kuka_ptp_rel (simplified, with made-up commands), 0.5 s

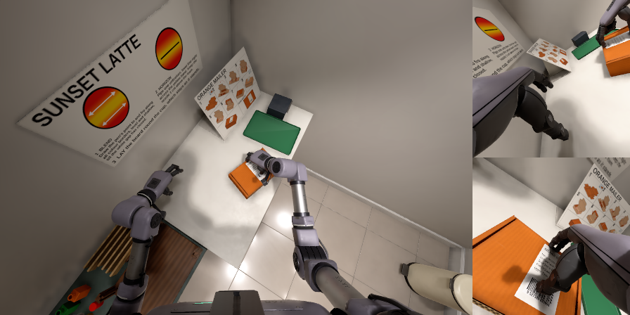R joints 3 2 91 -152 66 134, 471 -100 85, 2 1 -100, 76 65 2, 75, tips 14 2 124, 25 92 125, 5 91 125, -11 40 66, -27 38 60. L joints -25 16 132 24 -54 -11, 380 261 173, 25 -9 -97, -91 33 -26, 90, tips 15 6 124, 25 -99 125, 5 -99 125, -11 -40 66, -27 -38 60. Torso joints 628. Base. Camera 216 -1 866, 36 -1 -93, -2 -100 0

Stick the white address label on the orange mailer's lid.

R: PTP_REL {A1 -5.87, A2 9.06, A3 17.78, A4 10.71, A5 3.23, A6 7.05}
R: GRIP(75.9)
R: SET_index({index_x -0.1, index_y -0.5, index_z 0.2})
R: SET_middle({middle_x 0.0, middle_y -1.4, middle_z -1.0})
L: PTP_REL {A1 0.10, A2 -0.08, A3 -0.07, A4 0.01, A5 -0.03, A6 -0.07}
L: GRIP(89.4)
